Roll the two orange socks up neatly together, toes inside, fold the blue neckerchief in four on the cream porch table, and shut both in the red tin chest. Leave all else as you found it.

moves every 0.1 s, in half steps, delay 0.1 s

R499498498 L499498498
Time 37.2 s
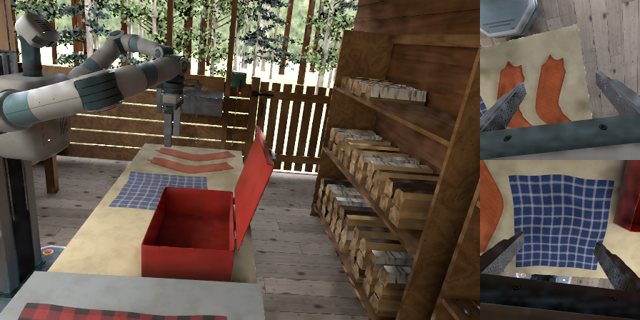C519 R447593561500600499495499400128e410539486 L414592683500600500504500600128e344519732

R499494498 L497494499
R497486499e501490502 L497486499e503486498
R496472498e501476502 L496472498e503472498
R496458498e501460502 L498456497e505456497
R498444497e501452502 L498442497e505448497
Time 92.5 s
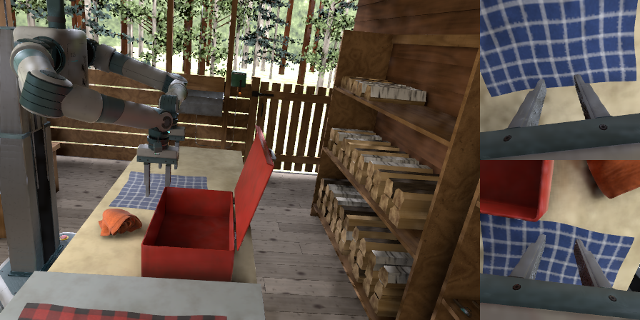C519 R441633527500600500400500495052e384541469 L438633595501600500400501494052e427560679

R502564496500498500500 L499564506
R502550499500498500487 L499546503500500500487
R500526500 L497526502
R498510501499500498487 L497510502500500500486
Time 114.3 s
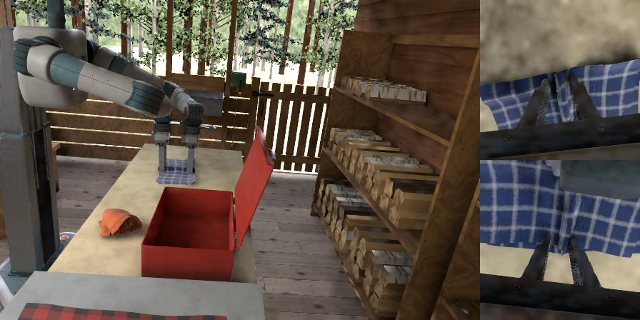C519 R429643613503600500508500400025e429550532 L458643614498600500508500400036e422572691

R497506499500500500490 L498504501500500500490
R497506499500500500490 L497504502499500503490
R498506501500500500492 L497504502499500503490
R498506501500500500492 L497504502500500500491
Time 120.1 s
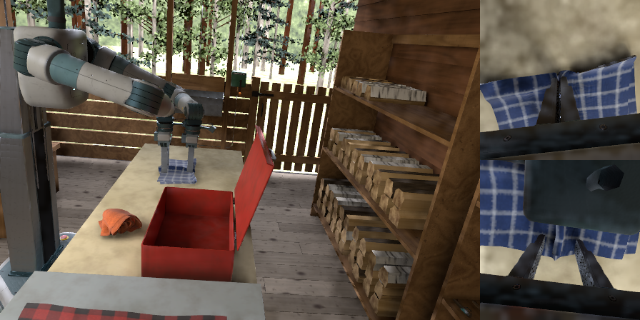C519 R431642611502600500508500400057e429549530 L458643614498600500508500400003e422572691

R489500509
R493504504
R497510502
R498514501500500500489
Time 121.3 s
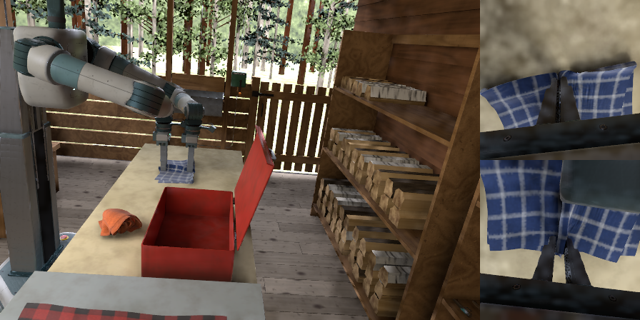C519 R430643613502600500508500400016e429551532 L458643614498600500508500400003e422572691

R497504499500500500492
hold
R498504501
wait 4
R498498501
hold
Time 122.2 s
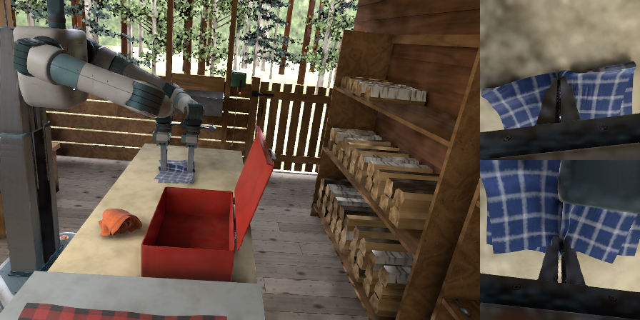C519 R430643613502600500508500400006e429551532 L458643614498600500508500400003e422572691

R498500501500500500495
hold
R498500501500500500512
R498502501
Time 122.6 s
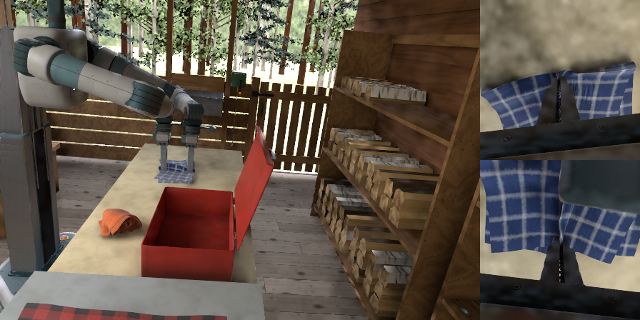C519 R430643613502600500508500400003e429551532 L458643614498600500508500400003e422572691

R498504501500500500522
R500504500
R500504500500500500512
hold
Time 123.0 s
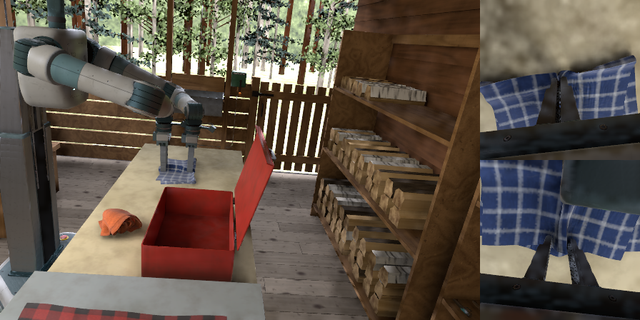C519 R430643613502600500508500400029e429551532 L458643614498600500508500400003e422572691

R502504499500500500512
hold
R502504499500500500512
R503504501
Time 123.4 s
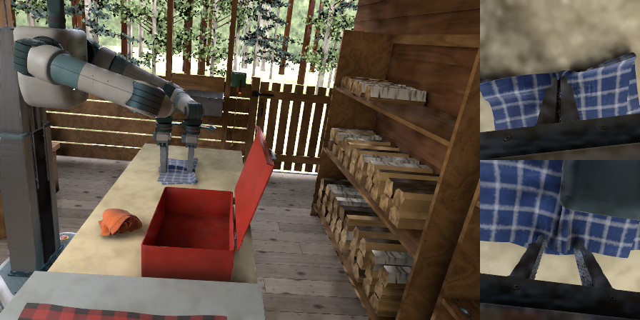C519 R430643613502600500508500400052e429551532 L458643614498600500508500400003e422572691

R503504501499500498513
hold
R503502498502500499512
hold
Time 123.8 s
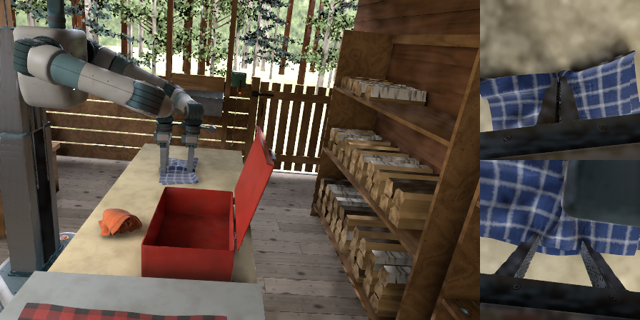C519 R431643613502600500508500400076e429551532 L458643614498600500508500400003e422572691

hold
R500504500
R500502500
R500496500
R498492501500500500490
R497490499
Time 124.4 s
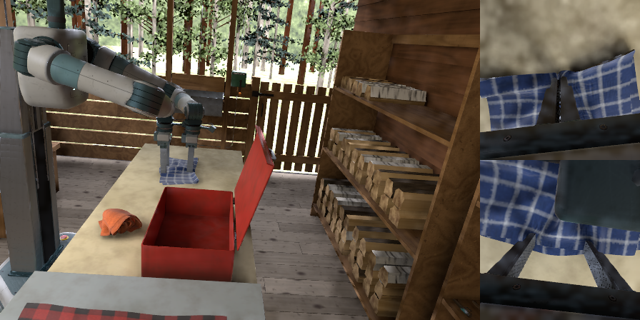C519 R431643613502600500508500400088e429550532 L458643614498600500508500400003e422572691

R496492500500500500479
hold
R496496500
hold
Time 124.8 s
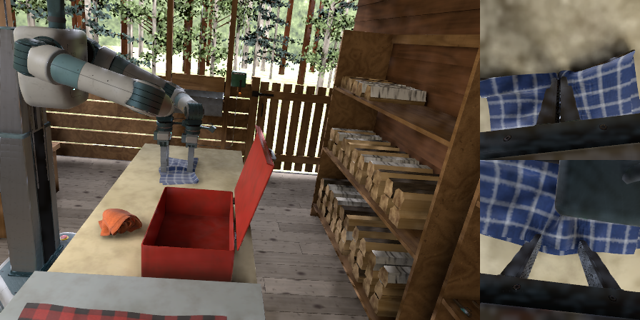C519 R431642613502600500508500400067e429550532 L458643614498600500508500400003e422572691

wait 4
R500500500
hold
hold
hold
R495502503
R492506505
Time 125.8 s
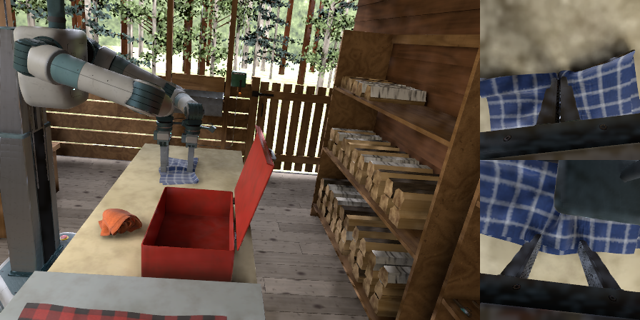C519 R431642613502600500508500400067e429550532 L458643614498600500508500400003e422572691

R492510505
R495512503499500498488
R497510502
R496508500500500500490
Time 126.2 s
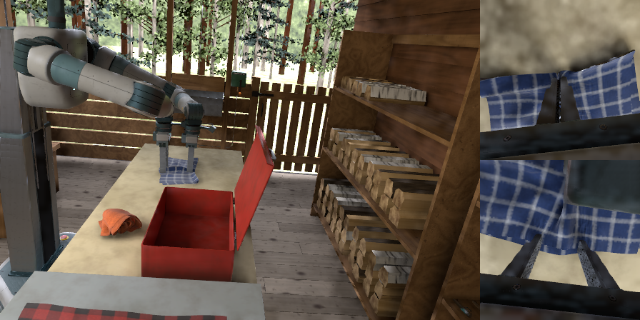C519 R430643614503600500508500400056e429551532 L458643614498600500508500400003e422572691

R496508500500500500490
R496508500500500500490
R494508499500500500490
R496508498500500500490
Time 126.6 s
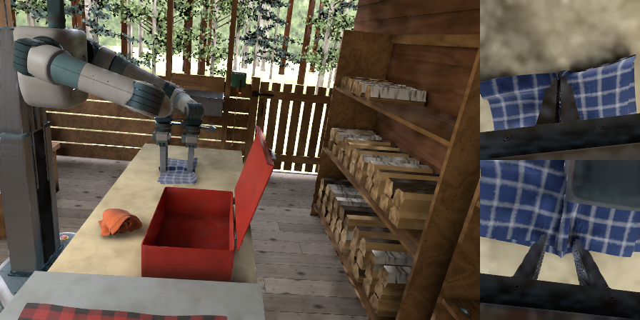C519 R430643614503600500508500400046e429551533 L458643614498600500508500400003e422572691

R496508498501500502490
R496508498500500500490
R496508498500500500490
R494508499500500500490
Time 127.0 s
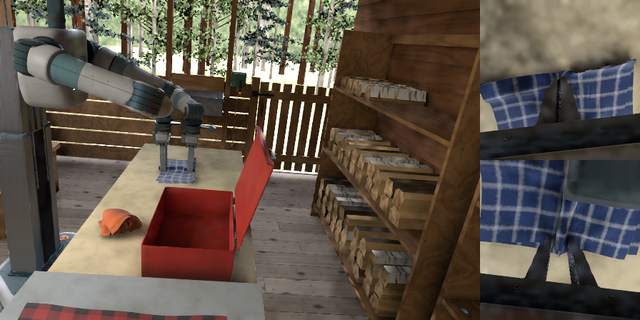C519 R430643613503600500508500400022e429551532 L458643614498600500508500400003e422572691

R496508500500500500490
R496508500500500500491
R496508500500500500493
R494508499501500502493
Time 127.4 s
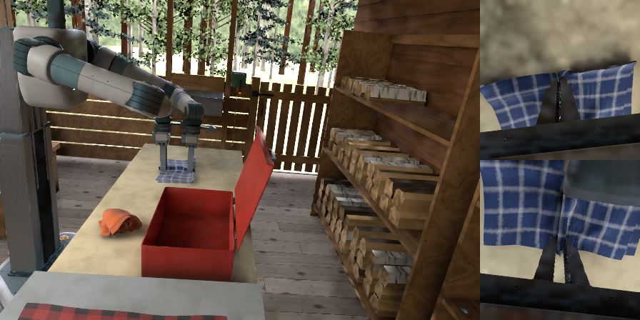C519 R429643613503600500508500400013e429551532 L458643614498600500508500400003e422572691

R496508498501500502494
hold
R497508499498500501500
hold
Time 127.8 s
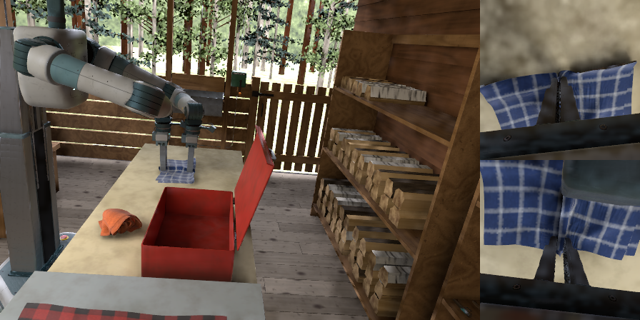C519 R429643613503600501508500400013e429551532 L458643614498600500508500400003e422572691

hold
hold
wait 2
R497506499500500500515
R497504499500500500528
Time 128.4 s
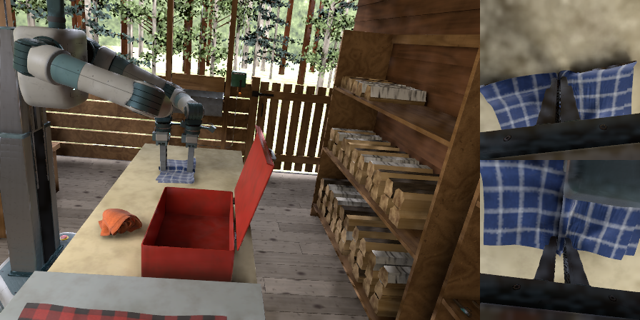C519 R429643613503600500508500400013e429551532 L458643614498600500508500400003e422572691

R499504498
R500504500500500500513
R502504499
R502504499500500500513
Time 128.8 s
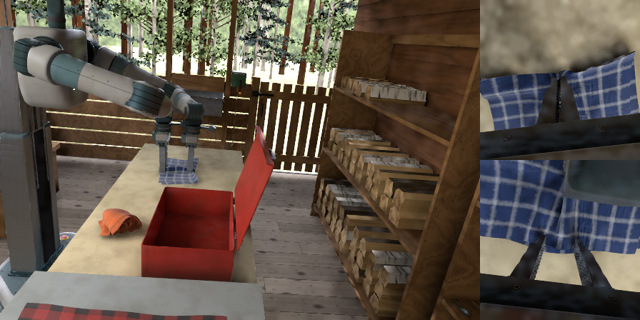C519 R429643613503600500508500400053e429551532 L458643614498600500508500400003e422572691

R503504501
R503504501500502500513
hold
R502504499500500500500
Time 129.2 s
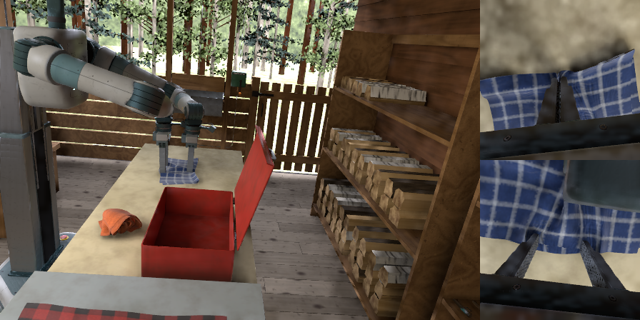C519 R430643613503600500508500400077e429551532 L458643614498600500508500400003e422572691

hold
hold
R500498500
R497492499500500500490
R497490499500500500490
